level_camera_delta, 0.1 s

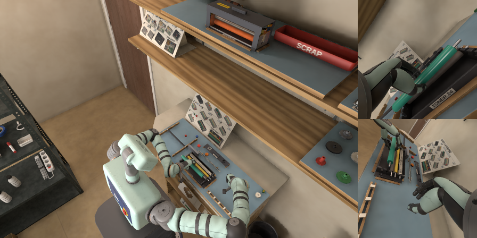R 262 1267 611, 0 100 0, -7 0 100, 22, tips 12 22 105, 18 57 105, 3 57 106. L 51 1340 781, 36 88 30, -68 47 -56, 18, tips 13 -24 104, 17 -55 105, 4 -55 106. Base. Camera 1418, -2 74 67, 100 3 0

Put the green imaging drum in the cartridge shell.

R500500500500500500501t500500500i500500500m500500500 L511504489502500496485t501485495i500509498m500506498 B500500500
